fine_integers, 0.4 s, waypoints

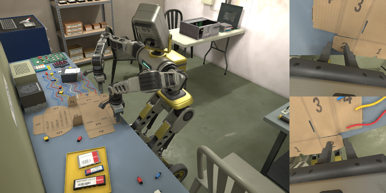R 339 -225 37, 1 10 -99, -7 -99 -10, 33. L 351 95 37, 0 -10 -99, -6 -99 10, 34. Base. Camera 654 1000 815, -39 -73 -56, -89 46 1
33889,-22521,3715,-30377,1037,-58,3284,35145,9539,3672,30372,-866,-8,3359,0,0,0

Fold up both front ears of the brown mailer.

33807,-21782,1280,-30366,1028,-35,3284,35097,8852,1264,30368,-869,-15,3359,-1,0,-11
